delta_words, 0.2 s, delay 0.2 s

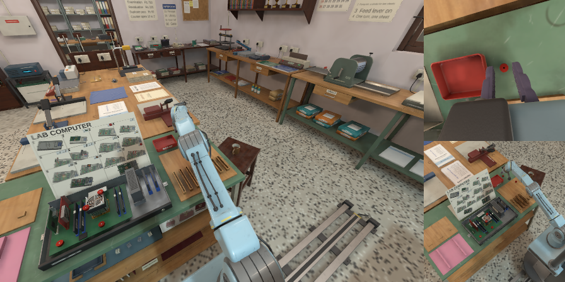R -220 596 868, -26 86 45, 86 0 51, 29. Base. Camera 669, 0 62 79, 100 0 0

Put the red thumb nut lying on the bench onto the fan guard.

R down 16 near 1 tipaway 0 B500500500
